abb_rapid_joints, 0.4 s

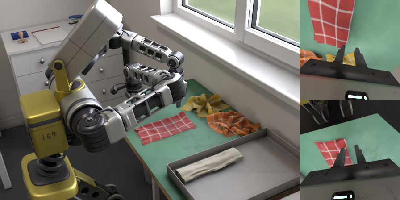R joints 100 -7 -99 93 99 -81 99, 318 113 60, 0 -1 -100, 1 100 -1, 30. L joints 108 22 -118 80 111 -72 50, 513 112 61, 1 -1 -100, 1 100 -1, 30. Torso joints 296. Base. Camera -151 -1078 875, 35 79 -50, 90 -44 -5
T_ROB_R: MoveAbsJ [99.7,-6.7,-98.6,93.2,99.2,-80.6,99.1], vmax, fine, tool0;
T_ROB_R: g_MoveTo 29.6;
T_ROB_L: MoveAbsJ [108.0,22.0,-118.3,80.2,111.0,-72.2,50.4], vmax, fine, tool0;
T_ROB_L: g_MoveTo 29.7;
Set_torso [296.1];
Set_base [0.0,0.0,0.0];

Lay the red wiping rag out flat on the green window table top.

T_ROB_R: MoveAbsJ [99.7,-6.4,-98.2,93.4,99.3,-80.5,99.1], vmax, fine, tool0;
T_ROB_L: MoveAbsJ [108.2,21.8,-118.3,80.0,111.0,-72.6,50.5], vmax, fine, tool0;
